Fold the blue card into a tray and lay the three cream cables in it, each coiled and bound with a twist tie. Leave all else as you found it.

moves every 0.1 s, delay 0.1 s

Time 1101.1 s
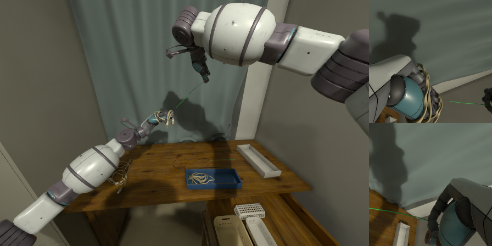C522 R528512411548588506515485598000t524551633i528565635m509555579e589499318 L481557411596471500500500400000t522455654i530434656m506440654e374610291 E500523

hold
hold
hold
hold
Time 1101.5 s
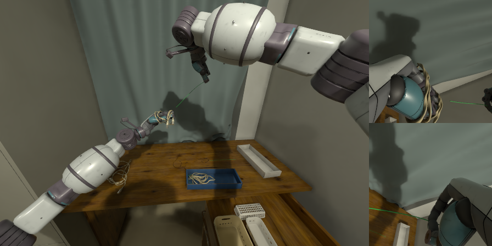C522 R528512411548588506515485598000t524551633i528565635m509555579e589499318 L481556411596471500500500400000t522455654i530434656m506440654e374610292 E500523

hold
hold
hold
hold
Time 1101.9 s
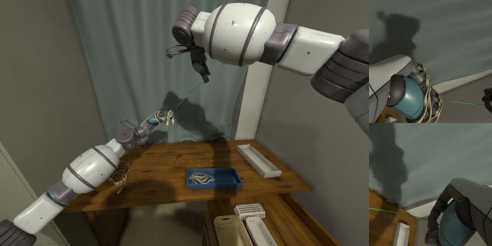C522 R528512411548588506515485598000t524551633i528565635m509555579e589499318 L481556411596471500500500400000t522455654i530434656m506440654e374610292 E500523

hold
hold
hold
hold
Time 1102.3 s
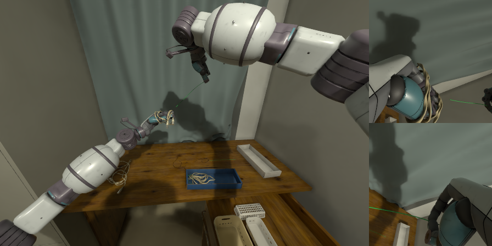C522 R528512411548588506515485598000t524551633i528565635m509555579e589499318 L481556411596471500500500400000t522455654i530434656m506440654e374610291 E500523

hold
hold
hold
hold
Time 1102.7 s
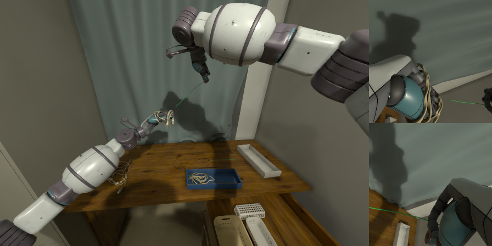C522 R528512411548588506515485598000t524551633i528565635m509555579e589499318 L481556411596471500500500400000t522455654i530434656m506440654e374610292 E500523

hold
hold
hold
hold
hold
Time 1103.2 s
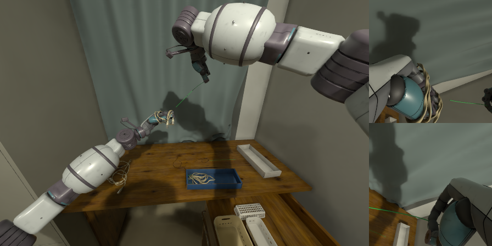C522 R528512411548588506515485598000t524551633i528565635m509555579e589499318 L481556411596471500500500400000t522455654i530434656m506440654e374610292 E500523

Lt500492498i500508498m500501500
Lt499494498i500504499m500497500
Lt499498499i500498499m500492500
Lt499499499i500494499m500490500
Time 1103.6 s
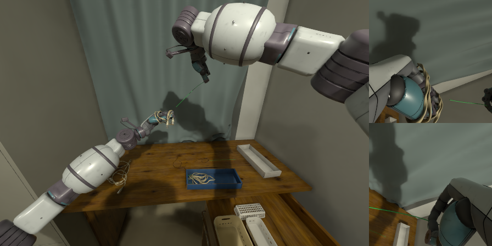C522 R528512411548588506515485598000t524551633i528565635m509555579e589499318 L481556411596471500500500400000t522455655i530435656m506439654e374610291 E500523

Li500493499m500491500
Lt499501499i500496498m499494500
Lm499496500
Lt499503500
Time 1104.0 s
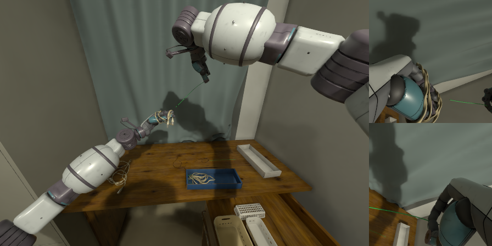C522 R528512411548588506515485598000t524551633i528565635m509555579e589499318 L481556411596471500500500400002t522452653i530430654m506429654e374610291 E500523

Lt499505500i499497500m500497500
Lt499506500i499497501
Lt499507501i500495502m500496501
Lt500506501i500493502
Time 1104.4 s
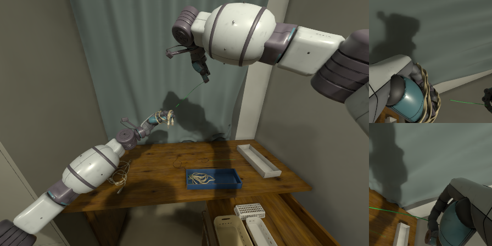C522 R528512411548588506515485598000t524551633i528565635m509555579e589499318 L481556411596471500500500400005t521453652i529428653m506427654e374610292 E500523

Lt501500500i500497500m500499500
Lt501496499i500501499m500502499
Lt501494499i500504499m500503499
hold
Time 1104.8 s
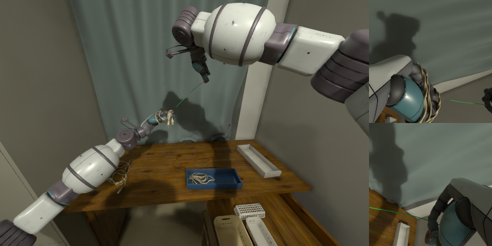C522 R528512411548588506515485598000t524551633i528565635m509555579e589499318 L481556411596471500500500400004t521451651i529427653m506427654e374610291 E500523

Lt500499500i500501500
Lt501500500
Lt500501500m500499501
Lt500503501i500499501m500498501
Lt500507501i500498501m500496501
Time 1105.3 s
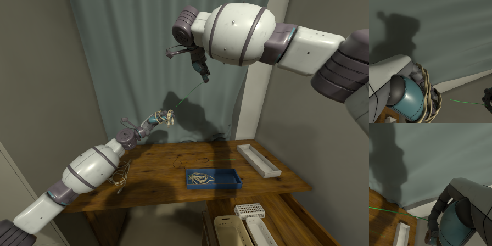C522 R528512411548588506515485598000t524551633i528565635m509555579e589499318 L481556411596471500500500400001t522450651i529428653m506429653e374610291 E500523

Lt500509502i500497501
Lt500509502m500496501
Lt500508502i501497501
Lt500509501i501496501m500496501
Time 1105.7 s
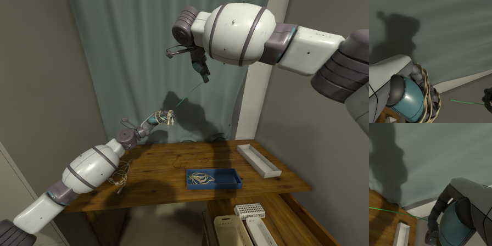C522 R528512411548588506515485598000t524551633i528565635m509555579e589499318 L481556411596471500500500400007t522455653i529427654m506427654e374610291 E500523

Lt500509501i501495501m500496501
Lt500510501m500495501
Lt500510501
Lt500511501i500495500m500494500
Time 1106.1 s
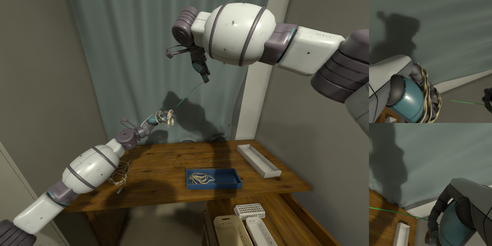C522 R528512411548588506515485598000t524551633i528565635m509555579e589499318 L481556411596471500500500400010t521456653i530425655m506426654e374610292 E500523

Lt500512501i500495500m500494500
Lt500513502i499494501m500493501
Lt500514502m500493501
Lt501515502
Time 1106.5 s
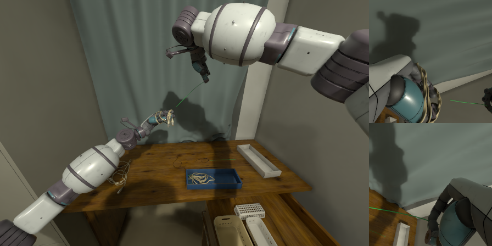C522 R528512411548588506515485598000t524551633i528565635m509555579e589499318 L481556411596471500500500400013t521457652i530424654m506425654e374610292 E500523

Lm500493501
Lt501515502
Lt501515502m500493502
Lt501516502
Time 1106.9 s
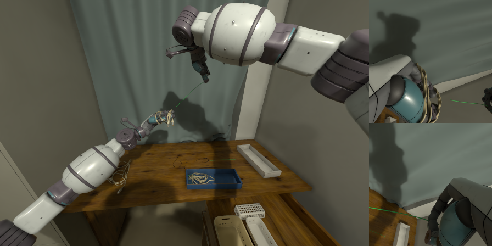C522 R528512411548588506515485598000t524551633i528565635m509555579e589499318 L481556411596471500500500400015t521458652i529422655m506424654e374610291 E500523

R499502501 Li501497500m500493502
R497507501 Lt502517503
R496511502
R495512502 Lt502517503
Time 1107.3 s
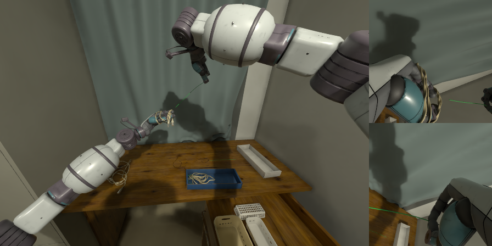C522 R528513411548588506516485598000t524551633i528565635m509555579e589499319 L481556411596471500500500400016t521460653i530423654m506423654e374610292 E500523

R494511502
R493510501 Lm499493501
R492509500 Lt503515501
R491508500 Li500497501
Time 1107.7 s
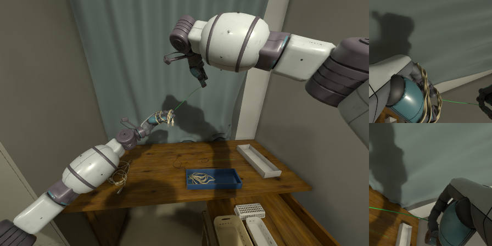C522 R526517412548588506515485598000t524551633i528565635m509555579e588502320 L481557411596471500500500400018t520462654i530423654m506423654e374610291 E500523

R491508500 Lm499493502
R492508500 Li500497502
R492508500
R492507500
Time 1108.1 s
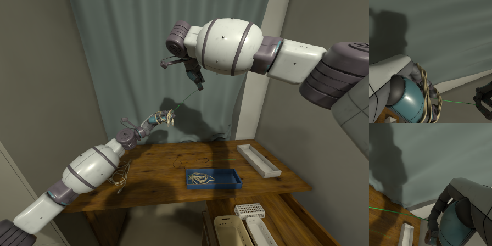C522 R522521412548588506515485598000t524551633i528565635m509555579e586503322 L481556411596471500500500400018t521461653i530423654m506423655e374610292 E500523

R492507500 Lm500493501
R492507500 Li500497500
R493507500e496500501
R496504500
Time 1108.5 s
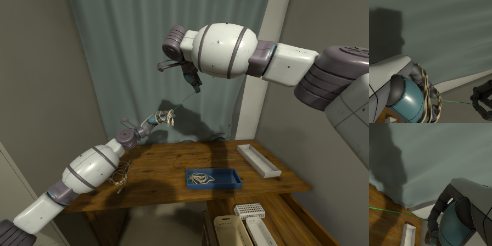C522 R519524412548588506516485598000t524551633i528565635m509555579e584504323 L481556411596471500500500400018t521461653i530423655m506423655e374610292 E500523

Lm500492501
R500500500499500500500
Li500496500
R500500500
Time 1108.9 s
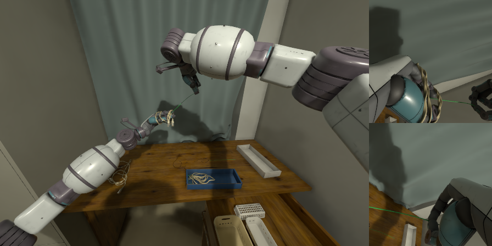C522 R518526412548588505515486598000t524551633i528565635m509555579e583504323 L481557411596471500500500400018t521461653i530423655m506423654e375610292 E500523

hold
hold
hold
hold
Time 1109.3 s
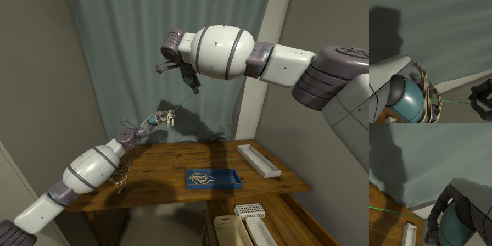C522 R518526412548588505515486598000t524551633i528565635m509555579e583504323 L481557411596471500500500400018t521461653i530423654m506423654e375610292 E500523

Lm500491502
Li500496501
hold
hold
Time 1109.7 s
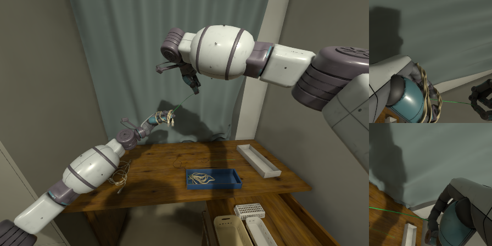C522 R518526412548588505515486598000t524551633i528565635m509555579e583504323 L481557411596471500500500400018t521461653i530423654m506423655e374610292 E500523

hold
R496502499
R492505499
R490507499 Lt503516502
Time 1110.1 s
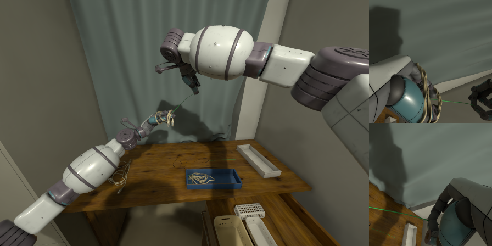C522 R517526412548588505515486598000t524551633i528565635m509555579e582504323 L481557411596471500500500400018t521461653i530423654m506422655e374610292 E500523

R490507499
R490507499
R490507499 Li501497501m499492501
R491508499
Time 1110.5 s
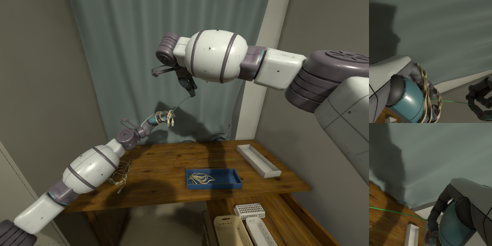C522 R513529411548588505515486598000t524551633i528565635m509555579e580506324 L481557411596471500500500400019t522461653i530423654m506422655e374610292 E500523

R491509499
R491510500 Lt502516502
R490511500 Li500497501
R490511500
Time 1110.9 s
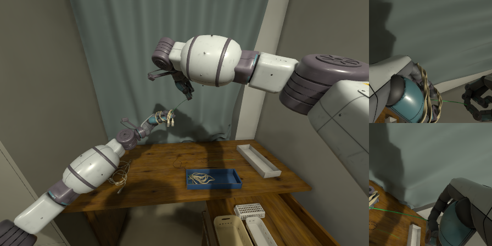C522 R509533411548588505515486598000t524551633i528565635m509555579e577508326 L481557411596471500500500400019t522462653i530422655m506423654e374610292 E500523

R490512499e495503502
R491512499e495503502
R491512499e495503502 Li500498501
R490511500
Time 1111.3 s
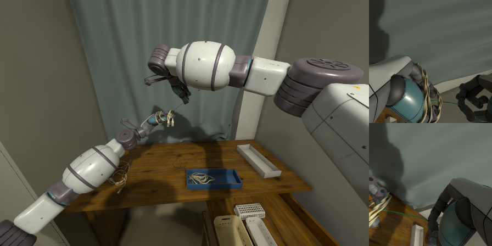C522 R505538411548588505515486598000t524551633i528565635m509555579e575509327 L481557411596471500500500400019t521462654i530422655m506423654e374610292 E500523

R489513500 Li500498500
R487512500 Lm500491502
R487513500 Lt502515501
R488513500
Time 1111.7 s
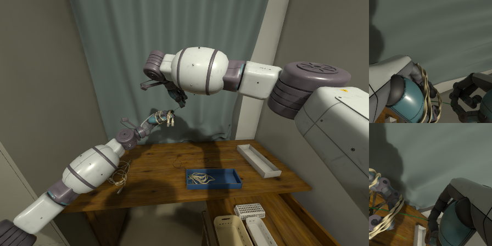C522 R500543411548588505515486598000t524551633i528565635m509555579e571511328 L481556411596471500500500400019t521462654i530423655m506423654e374610291 E500523

R489512500
R492507499
hold
Lt501516502
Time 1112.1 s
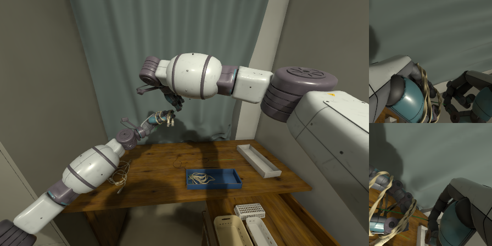C522 R496547410548588505515486598000t524551633i528565635m509555579e568514330 L481557411596471500500500400018t522461653i530423655m506422655e374610291 E500523

Li500496501
Lm499492502
Li500496500
R500500501
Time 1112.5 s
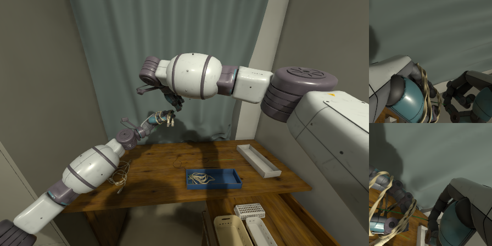C522 R496547411548588505515486598000t524551633i528565635m509555579e568514330 L481557411596471500500500400019t521462653i530423655m506422655e374610292 E500523

Lm500493501
hold
hold
hold
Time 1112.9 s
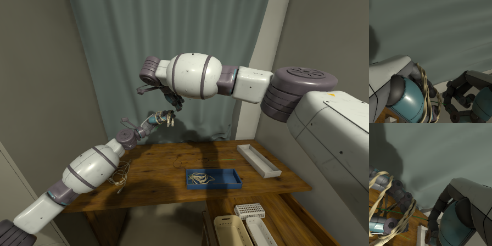C522 R496547411548588505515486598000t524551633i528565635m509555579e568514330 L481557411596471500500500400019t521462654i530423654m506422655e374610292 E500523

Lm500493500
Li501496501
R502502500500500502500 Lm500493501
R508509501500500510500
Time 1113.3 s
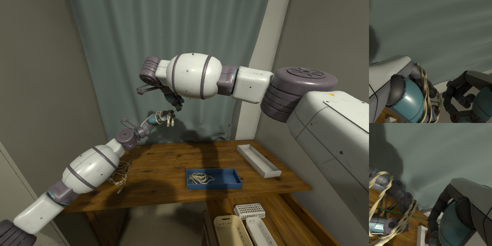C522 R496547411548588505515486598000t524551633i528565635m509555579e568514330 L481557411596471500500500400018t521462654i530423654m506423654e374610292 E500523

R514516502500500518500e539519498 L500498500i500496502
R517519502500500523500 L502496500
R515518501500500525500 L503492500
R511518500500500525500 L501491500
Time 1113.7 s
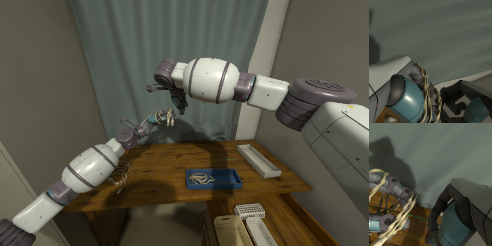C522 R500554411524597506518490598000t524551633i528565635m509555579e580520329 L481555411596471500500500400019t521462654i530422655m506423654e374609292 E500523

R506517500500500525500e541533492 L499490500i500497500
R502515500500500526500e538532491 L498489500
R501513500500500526500e535534490 L499488500t502515502
R499514500499500526500e532537490 L500490500
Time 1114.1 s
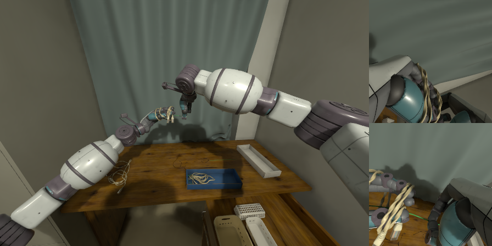C522 R501560411488599506521496598000t524551633i528565635m509555579e597534326 L481551411596471500500500400019t521462654i530423655m506423654e373606293 E500523

R497511500500500526500e528536489 L501488500500500501500
R495511499500500526500e526538488 L500488500t502514501
R495509499500500523500e522534488 L500488499500500501500m499492502
R497506500500500514500 L500495499
